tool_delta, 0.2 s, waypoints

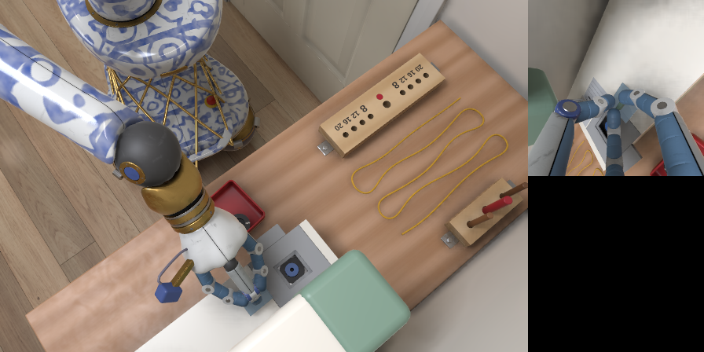R -16 636 36, 45 69 -57, -42 73 54, 11, tips 0 -10 145, 14 4 147, -15 5 146. Base. Camera 747, 0 95 31, 100 0 0

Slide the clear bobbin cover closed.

R463499500498500500489t500500500i493499497m507499497 B500500500
